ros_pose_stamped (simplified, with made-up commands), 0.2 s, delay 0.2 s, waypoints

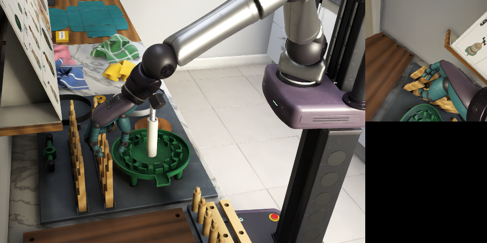R 638 315 181, 0 0 -100, 99 14 0, 32, tips 15 23 125, 24 71 126, 6 70 125, -10 40 66, -21 39 60. Base. Camera 630 1134 791, -16 -83 -54, -99 14 7
pose: {position: {x: 0.6378, y: 0.3151, z: 0.1814}, orientation: {x: 0.656, y: 0.755, z: 0.000, w: 0.000}}
gripper: {position: 0.0323}
thumb: {thumb_x: 0.0151, thumb_y: 0.0233, thumb_z: 0.1246}
index: {index_x: 0.0236, index_y: 0.0707, index_z: 0.1256}
middle: {middle_x: 0.0060, middle_y: 0.0705, middle_z: 0.1255}
ring: {ring_x: -0.0096, ring_y: 0.0402, ring_z: 0.0657}
little: {little_x: -0.0214, little_y: 0.0389, little_z: 0.0597}
base: {forward: 0.0000, left: 0.0000, turn_left: 0.000}

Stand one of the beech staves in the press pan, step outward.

pose: {position: {x: 0.6377, y: 0.3154, z: 0.1808}, orientation: {x: 0.655, y: 0.755, z: 0.001, w: -0.001}}
thumb: {thumb_x: 0.0152, thumb_y: 0.0228, thumb_z: 0.1246}
index: {index_x: 0.0232, index_y: 0.0711, index_z: 0.1257}
middle: {middle_x: 0.0064, middle_y: 0.0709, middle_z: 0.1254}
ring: {ring_x: -0.0096, ring_y: 0.0402, ring_z: 0.0655}
little: {little_x: -0.0212, little_y: 0.0392, little_z: 0.0596}
